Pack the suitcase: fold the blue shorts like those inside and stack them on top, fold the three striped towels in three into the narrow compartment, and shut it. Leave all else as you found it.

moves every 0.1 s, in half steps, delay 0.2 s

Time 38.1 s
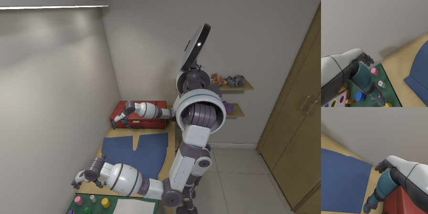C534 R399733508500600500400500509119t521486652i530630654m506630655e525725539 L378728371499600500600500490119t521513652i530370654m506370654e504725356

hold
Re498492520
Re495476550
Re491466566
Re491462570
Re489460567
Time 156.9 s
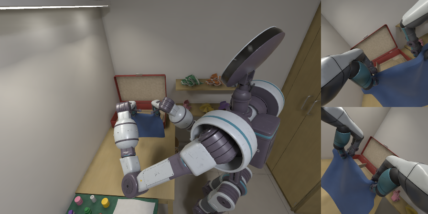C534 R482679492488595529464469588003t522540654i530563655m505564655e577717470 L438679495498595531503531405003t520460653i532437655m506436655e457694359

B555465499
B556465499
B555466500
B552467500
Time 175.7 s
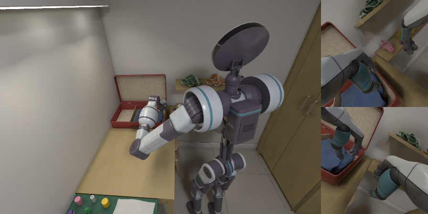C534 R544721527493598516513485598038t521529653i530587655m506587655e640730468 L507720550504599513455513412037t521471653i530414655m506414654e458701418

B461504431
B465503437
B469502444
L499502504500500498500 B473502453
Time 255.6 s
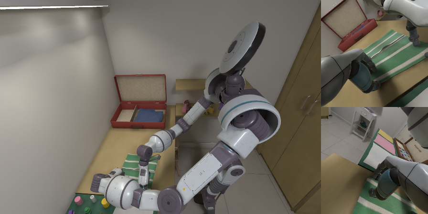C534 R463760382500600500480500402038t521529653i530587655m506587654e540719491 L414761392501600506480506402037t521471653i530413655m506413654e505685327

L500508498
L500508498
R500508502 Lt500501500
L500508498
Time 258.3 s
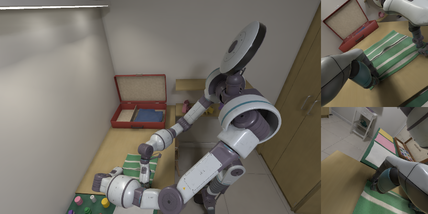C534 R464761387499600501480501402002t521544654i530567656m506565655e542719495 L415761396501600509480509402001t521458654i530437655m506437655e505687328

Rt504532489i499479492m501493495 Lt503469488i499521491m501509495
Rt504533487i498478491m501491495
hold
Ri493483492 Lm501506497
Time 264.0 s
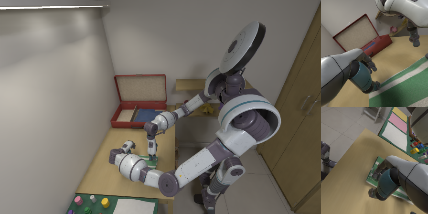C534 R477754447506595531481532407041t522528653i530588655m506588655e552709535 L427754457507593536481537409040t521472653i530412655m506412654e506697354

R505462524 L505460522
R504450517 L505450515
R503446513 L504446511e489484485
R502450509 L502452509
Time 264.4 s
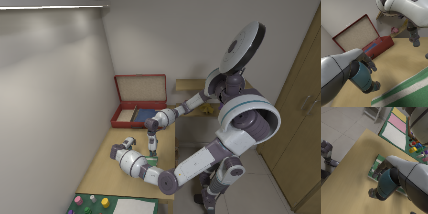C534 R478747453506595531481531407041t522528653i530588655m506588655e553705541 L429747464507593536481537409040t521472653i530412655m506412654e505696355

R501472504 L501472504
hold
hold
hold
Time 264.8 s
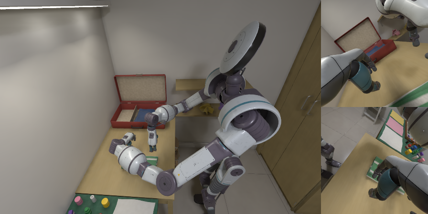C534 R479739455506595531481531407041t522528653i530588655m506588655e551703542 L429739465507593536481536409040t521472653i530412655m506412654e503694353

hold
L500498498
R501500496498506502500t500496500i500504500m500504500 L500492490496498501500
R499500494495512503500t500493500i500507500m500507500 L499486477492496500500
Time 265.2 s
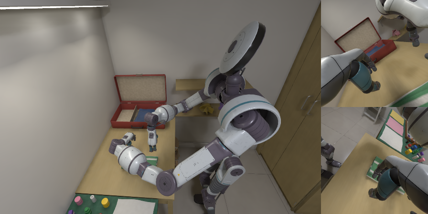C534 R478739455506595531481532407041t522528653i530588655m506588655e551703542 L429739465507593536481537409040t521472653i530412655m506412654e503694353

R498498489493520505500t500493500i500507500m500507500 L500476463489494502500
R499500485490524506500 L502470453487492501500
R500500484490528508500 L502466445483492502500
R500500484490530508500 L503464441481492502500
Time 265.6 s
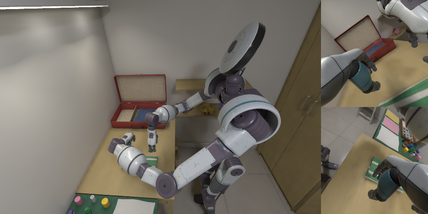C534 R478739453507596526469527409054t521521653i530595655m506595655e555706542 L429735459505595530484530406040t521472653i530412655m506412654e503692345

R498500483488530508500 L503462441482490500500
R500502484488530510500 L503464441482490500500
R499502485490532510500e543528483 L503466441481492502500e496466446
R500500484490530508500 L503464439483492502500e495464448
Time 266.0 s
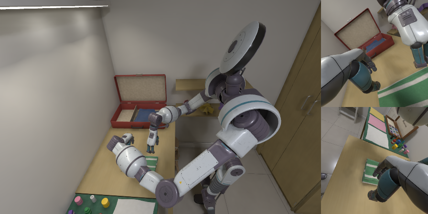C534 R478739449507598516448517416055t521520653i530596655m506596655e562711540 L430727445502599517491517402040t521472653i530412655m506412654e503686333

R500500482488530508500 L505466440482490500500
R500502482488530510500 L503466439484490500500
R500502484490530510500 L503466439492486500500
R500502484490530508500 L506466438500482500500
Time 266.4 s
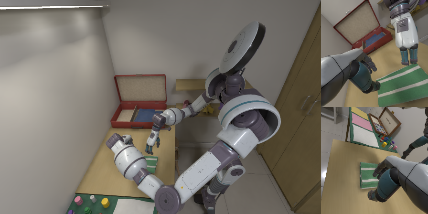C534 R477739444504600506429507430055t521520653i530596655m506596655e571717536 L431720432500600504498504400040t521472653i530412655m506412654e503679322

R499502479494532509500 L507468434504482501500
R497502477498534508500 L507468434506482501500
R498506473498532508500 L507468434506480501500
R496506472500532508500 L508468436506480501500
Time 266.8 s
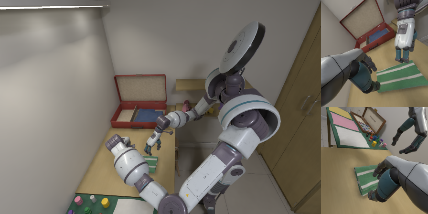C534 R477739441499600499416499446055t521520653i530596655m506596655e577721530 L432713420498600503509503400040t521472653i530412655m506412654e507677312

R497510475500534508500 L508470436506480501500
R495510474500534508500 L509470434506480501500e542478440
R495514474500532508500 L509470434506480501500e544474440
R495516474500532508500 L509468434506480501500
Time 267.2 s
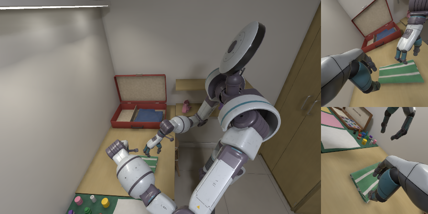C534 R476741435494600498404493472055t521520653i530596655m506596655e584730513 L433705404496600507526508404040t521472653i530412655m506412654e519673295

R497520477501532506500 L511472435506480499500
R498522481501534506500 L511472435506480501500
R497524485502534509500e514510458 L511470435504480501500
R500530490502530509500e502504484 L512470437504480501500
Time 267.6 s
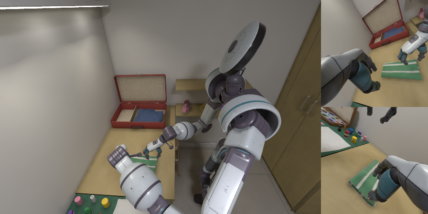C534 R474744430489599499401489497055t521520653i530596655m506596655e591734499 L435698389493599511541513409040t521472653i530412655m506412654e530668283

R499542496501520504500e505502495 L510474445506484501500
R500552498e513502499 L508480455504486501500
R498546500e514500503 L505484466502490500500
R500536502e511500505 L505494479502494500500
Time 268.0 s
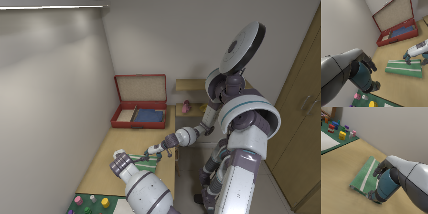C534 R474750428485599502402485515055t521520653i530596655m506596655e592735496 L437693378491599513551516416040t521472653i530412655m506412654e537663275

R500516500e505500503
R500506500e502500500 L500500498
hold
R500500500
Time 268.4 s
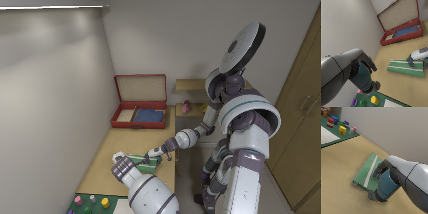C534 R474758428485599502402485516055t521520653i530596655m506596655e594735497 L438691373489598515556518419040t521472653i530412655m506412654e542660271

hold
hold
L498500500
hold
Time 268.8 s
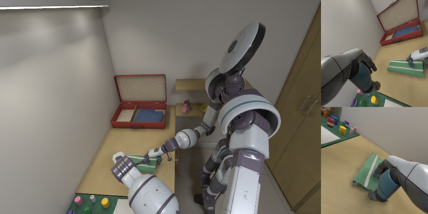C534 R474758428485599502402485516055t521520653i530596655m506596655e594735497 L438690373489598514556518419040t521472653i530412655m506412654e542660271

hold
L500498500
hold
hold
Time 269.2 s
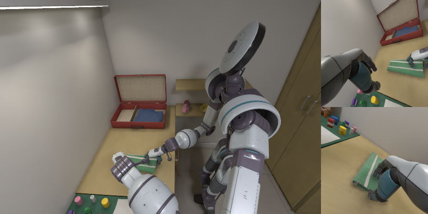C534 R474758428485599502402485516055t521520653i530596655m506596655e594735497 L438691372489598514556518419040t521472653i530412655m506412654e542660271

R500504500
R500508500
R500510500
R500512500
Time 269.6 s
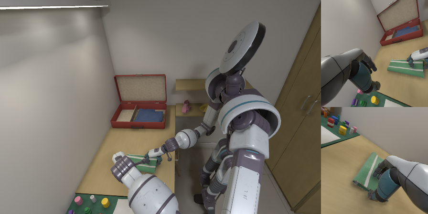C534 R474759428485599502402485516055t521520653i530596655m506596655e594735497 L438690372489598514556518419040t521472653i530412655m506412654e542660271

R500510500
R500508500
hold
Rt500499500
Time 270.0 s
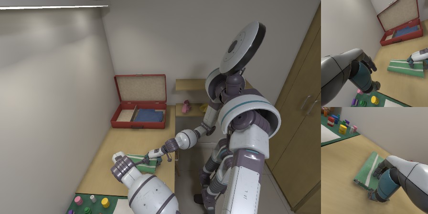C534 R474760428485599502402485516055t521521653i530596655m506596655e594735497 L438690372489598514556518419040t521472653i530412655m506412654e542660271

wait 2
R498506502501502504500t500501500i500498500m500498500
R496506501t500504500i500495500m500495500
R494508501501500504500i500495500m500495500
R491508502501500506500i500494500m500495500 L498500500
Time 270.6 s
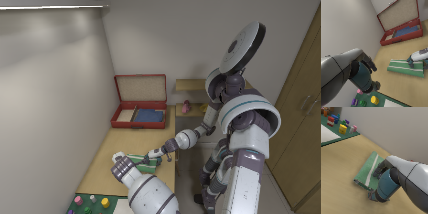C534 R474760428485599502403484516055t521520653i530595655m506595655e594735496 L438690372489598514556518419040t521472653i530412655m506412654e542660271

R491508504503500507500t501505500i500494500m500495500
R491508502503500507500i500494500m500495500
R491510502503500507500i500494500m500495500
R493510503503500507500t500505500i500494500m500495500
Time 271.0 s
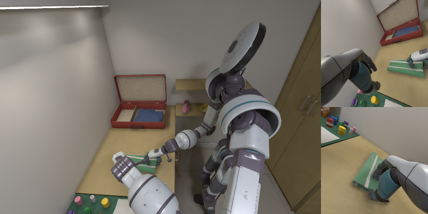C534 R472760429482598503403482516046t521522653i530588655m506589655e594735497 L438690372489598514556518419040t521472653i530412655m506412654e542660271

R493510503502500509500i500494500m500495500
R493510503502500511500i500494500m500495500
R493512503502500511500t500505500i500494500m500495500
R491512504502500511500t501505500i500494500m500495500
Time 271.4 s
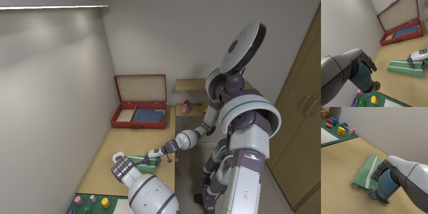C534 R471760429478598503404478516037t521524653i530581655m506583655e595735497 L438690372489598514556518419040t521472653i530412655m506412654e542660271

R491514504502500509500t501506501i500493500m500495500e504498511
R491514502502500509500i500493500m500494500
R489514504t500505500i500493499m500494499
R489516504t500507500i500492500m500494500
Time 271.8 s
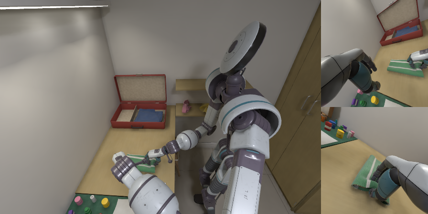C534 R470759429473596503405473516027t521529653i530574655m506577655e596735499 L438690372489598514556518419040t521472653i530412655m506412654e542660271

R489516504t500507500i500493500m500495500
R491516504t500506500i500493499m500495500
R491514504t500506500i500493499m500494500
R491516504t500507500m500494500
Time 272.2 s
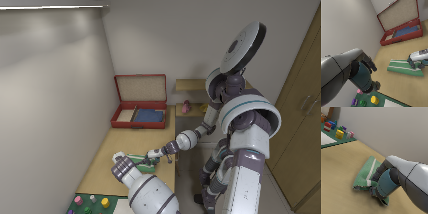C534 R469760429472596503405472515013t521535653i530566656m506570655e595735499 L438690372489598514556518419040t521472653i530412655m506412654e542660271

Rt500502500m500494500
Ri500497499m500493499
R495516503t501515496i499491496m500495497
Rt502525493i499485494m501493495
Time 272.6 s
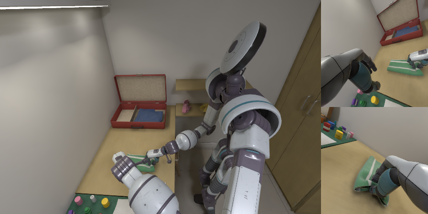C534 R468760429472596503405471516009t521535654i530563655m505565656e595735498 L438690372489598514556518419040t521472653i530412655m506412654e542660271

Rt503534489i499481491m501491494
Rt503533489
hold
hold
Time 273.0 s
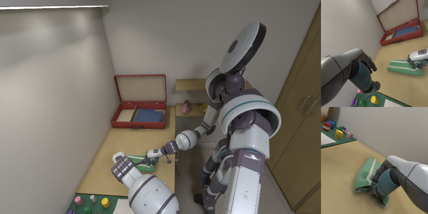C534 R467760429472596504405471516004t521539653i528563655m505564654e595735498 L438690372489598514556518419040t521472653i530412655m506412654e542660271

R497502503i501479491
R497490503t504529490
R498472502
R498454500
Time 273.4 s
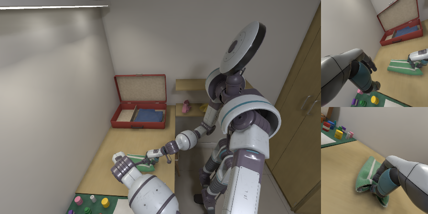C534 R467759430471596504406471515004t522539653i530563655m505564654e595735498 L438690372489598514556518419040t521472653i530412655m506412654e542660271

R494446501500500498500t502530490e476498497
R487444501e466498496
R481446504500500498500e462498494
R476450505501500496500m501491496e461498489
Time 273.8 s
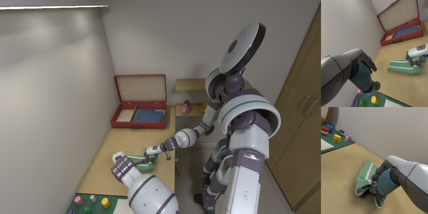C534 R465748430472596504405471515004t522539653i531563655m505564654e590734498 L438690372489598514556518419040t521472653i530412655m506412654e542660271

R474452505e459494493
R477460503e453490510
R483474504498500498500m501490495e454488522
R487484503t502530489e462488522
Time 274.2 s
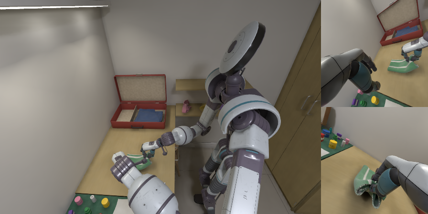C534 R461738431473596504405473515004t522539654i531563655m505564655e584734496 L438690372489598514556518419040t521472653i530412655m506412654e542660271

R493490503e479492512
R498496502e493498503
hold
hold
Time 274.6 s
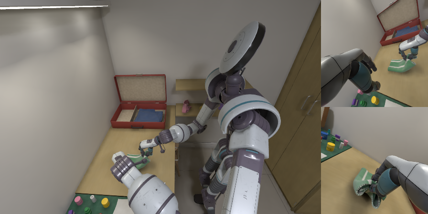C534 R459735431474596504405474516004t522539654i531563655m505563655e576732501 L438690372489598514556518419040t521472653i530412655m506412654e542660271

hold
hold
R494492501
R483480502500502500500
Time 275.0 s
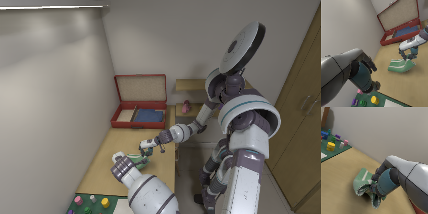C534 R459735431474596504405474515004t522539654i531563655m505563655e576732500 L438690372489598514556518419040t521472653i530412655m506412654e542660271

R473468502
R464460504
R460452505500502500500e448486493
R459448507e432474511
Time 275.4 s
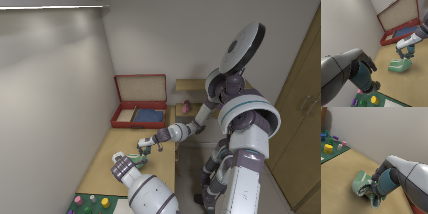C534 R453729432474596504405473516004t522539654i531563655m505563655e570731498 L438690372489598514556518419040t521472653i530412655m506412654e542660271

R461446510e424466526
R460446512500502498500e433470514
R460446512e446478496
R462442512500502500500e451480491
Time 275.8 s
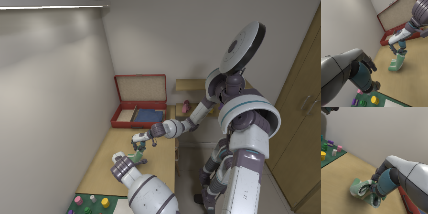C534 R444717434474597505405474518004t522539654i531563655m505563655e555725501 L438690373489598514556518419040t521472653i530412655m506412654e542660271

R467444511500502500500e453480491
R468442515500504500500e445470506
R469442522500506500500e448466513
R471444528500506500500e457472509
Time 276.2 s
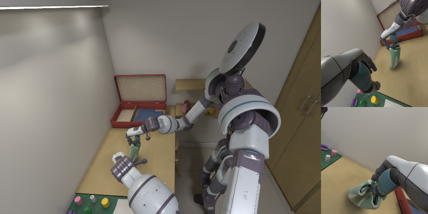C534 R437705436474597505405474519004t522539654i531563655m505563655e544719500 L438690372489598514556518419040t521472653i530412655m506412654e542660271

R476448534500506500500e466478505
R479452538500508500500e472480508
R482450545500508500500
R485454548500508500500
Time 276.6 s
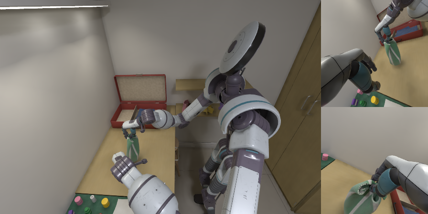C534 R431693444475597506407474524004t522539654i532563655m505563655e536714502 L438690372489598514556518419040t521472653i530412655m506412654e542660271

R488462553500510500500
R491464557498512502500
R495468560495514503500
R496474563495514503500
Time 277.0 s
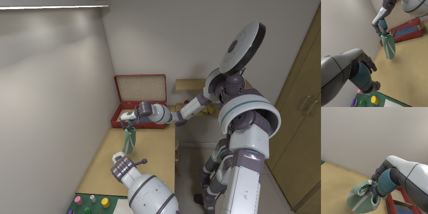C534 R428685454475597507408474530004t522539654i532563655m505563655e533711504 L438690372489598514556518419040t521472653i530412655m506412654e542660271

R498478563495514503500e501494525
R500480564496516501500e502494527
R501486560496514501500
R503488552498512502500
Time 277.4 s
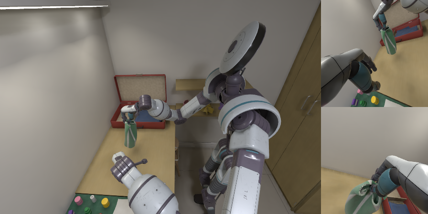C534 R428679469474596506413474542004t521539654i532563655m505563655e533709510 L438690372490598514556518419040t521472653i530412655m506412654e542660271

R504496538498508502500
R503498525500506502500
R501498513
hold
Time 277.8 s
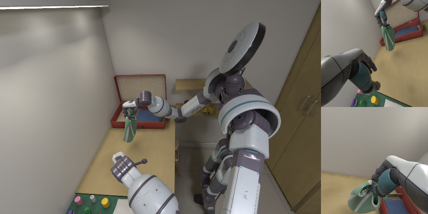C534 R428678478473596505417474548004t521540654i532563655m505563655e535709513 L438690372489598514556518419040t521472653i530412655m506412654e542660271

hold
hold
R500500500
hold
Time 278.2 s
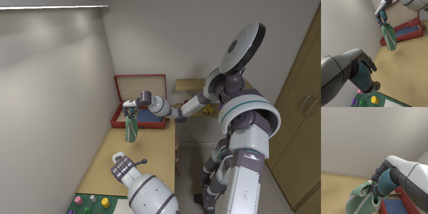C534 R428678479473596506417473549004t521540654i532563655m505564655e535709513 L438690372489598514556518419040t521472653i530412655m506412654e542660271

R498502502
hold
hold
hold
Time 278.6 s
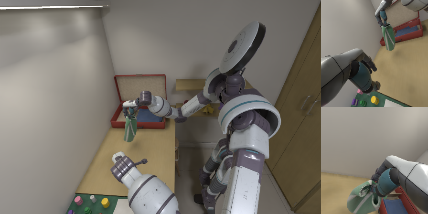C534 R428678479473596506417473549003t521540654i532563655m505564655e535709513 L438690372489598514556518419040t521472653i530412655m506412654e542660271

hold
hold
hold
hold
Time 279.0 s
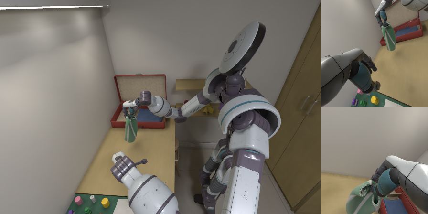C534 R428678479473596506417473549003t521540654i532563655m505564655e535709513 L438690372489598514556518419040t521472653i530412655m506412654e542660271

R500500500498500500500
hold
hold
hold
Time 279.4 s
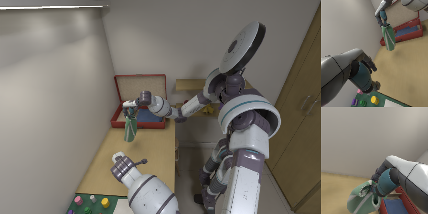C534 R428678479473596505417474549003t521540654i532563655m505564655e535709513 L438690372489598514556518419040t521472653i530412655m506412654e542660271

hold
hold
hold
hold
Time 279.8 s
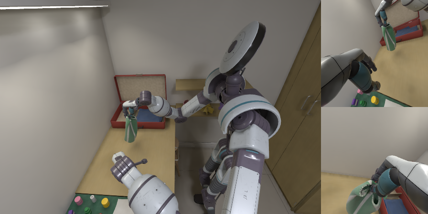C534 R428678479473596505417474549003t521540654i532563655m505564655e535709513 L438690372489598514556518419040t521472653i530412655m506412654e542660271

hold
hold
hold
hold
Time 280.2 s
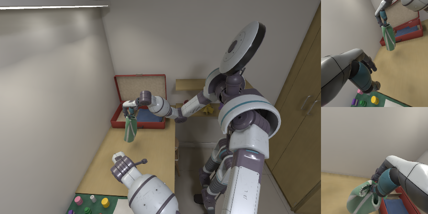C534 R428678479473596505417474549003t521539654i532563655m505564655e535709513 L438690372489598514556518419040t521472653i530412655m506412654e542660271

hold
hold
hold
hold
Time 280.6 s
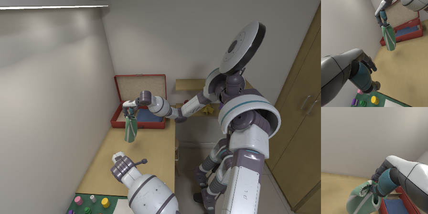C534 R428678479473596505417474549003t521540654i532563655m505564655e535709513 L438690372489598514556518419040t521472653i530412655m506412654e542660271

hold
hold
B506498499
B519495498
